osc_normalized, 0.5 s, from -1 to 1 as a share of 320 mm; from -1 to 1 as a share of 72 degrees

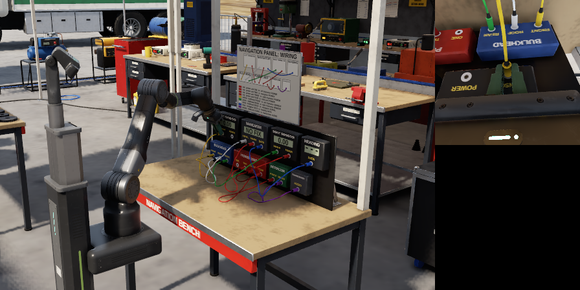R 737 263 203, 47 0 -88, 0 100 0, 12. Base. Camera -794 -1802 878, 57 77 -28, 81 -59 0

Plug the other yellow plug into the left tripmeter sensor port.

[-0.014, 0.000, -0.001, -0.001, -0.003, -0.001, 0.50, 0.002, 0.000, -0.001]
